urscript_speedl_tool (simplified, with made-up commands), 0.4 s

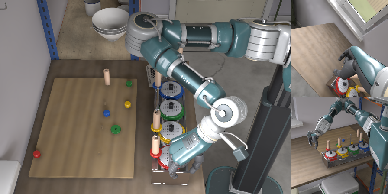R 110 825 498, 0 100 0, -95 0 -32, 21, tips 15 22 124, 15 72 125, 6 44 74, -10 40 66, -21 39 60. Base. Camera 1047, 1 73 68, 100 -1 0

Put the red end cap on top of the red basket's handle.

speedl(in_tool([-0.086, 0.207, 0.069, -0.01, 0.00, 0.21]), a=5)
rq_move(200)
set_thumb([0.000, 0.000, 0.000])
set_index([0.000, 0.000, 0.000])
set_middle([0.000, 0.000, 0.000])
set_ring([0.000, 0.000, 0.000])
set_little([0.000, 0.000, 0.000])
set_base([0.000, 0.000, 0.000])
